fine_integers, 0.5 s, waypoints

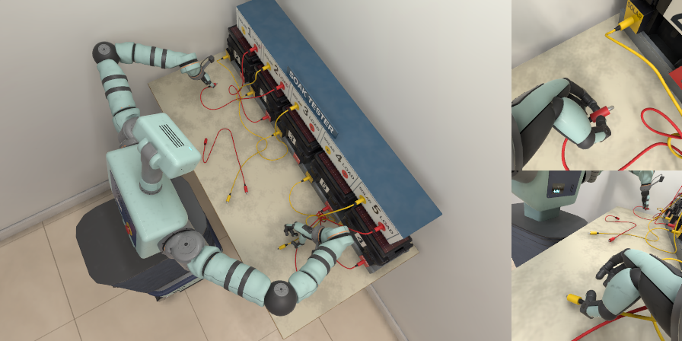R 444 -329 59, -57 -4 -82, -6 100 0, 13, tips 14 22 90, 14 57 92, 6 37 62. L 498 392 59, 39 -53 -75, 0 -82 58, 2, tips 15 -28 90, 16 -47 91, 6 -38 52. Base. Camera 207 -456 1265, 20 32 -93, 87 -49 2
44388,-32895,5911,752,-25309,261,1281,1432,2165,9035,1432,5717,9175,556,3695,6187,49840,39161,5905,24850,1618,5012,234,1524,-2776,9014,1554,-4712,9139,557,-3828,5197,0,0,0

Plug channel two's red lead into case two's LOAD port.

42947,-33491,2307,-745,-25284,-293,1278,1364,2211,9042,1363,5684,9182,557,3697,6198,58295,38608,5036,24874,1765,5205,55,1818,-4893,7698,2051,-2805,7627,557,-3828,5297,2,2,3
